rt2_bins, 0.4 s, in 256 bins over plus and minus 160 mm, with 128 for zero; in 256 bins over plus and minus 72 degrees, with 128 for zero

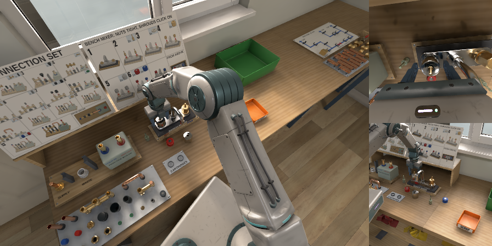R 242 591 88, 0 1 -100, 96 -27 0, 66. Base. Head 41 58. Camera -25 196 798, 40 35 -85, 66 -75 0

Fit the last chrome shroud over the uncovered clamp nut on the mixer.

0 135 120 193 128 128 128 103 128 128 128 128 128
